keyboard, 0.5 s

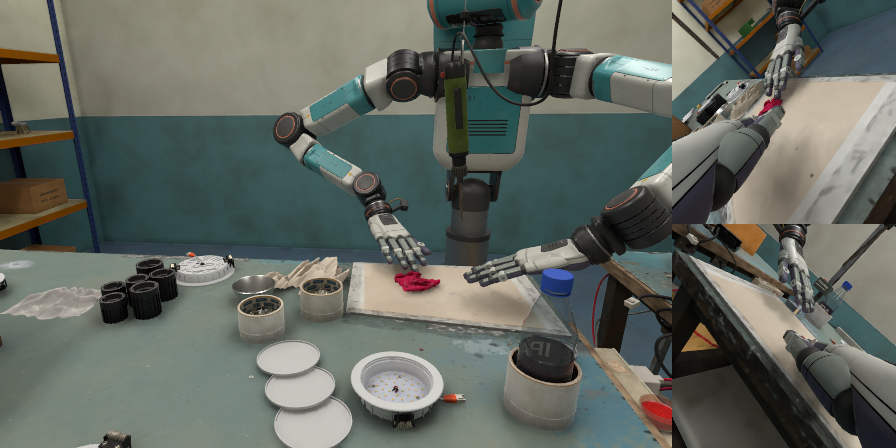R 141 386 882, 8 96 -27, 29 -28 -92, 24, tips 55 104 75, 27 141 91, 4 144 104, -18 141 93, -40 120 81. L 325 353 667, -14 99 7, 89 16 -43, 26, tips 56 -104 74, 27 -141 92, 5 -149 97, -18 -142 92, -40 -120 81. Camera 1148, 0 30 96, 100 1 0

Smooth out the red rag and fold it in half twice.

R> a29 r29 w45 i3 j1 z3 middle 0 6 -7 L> x1
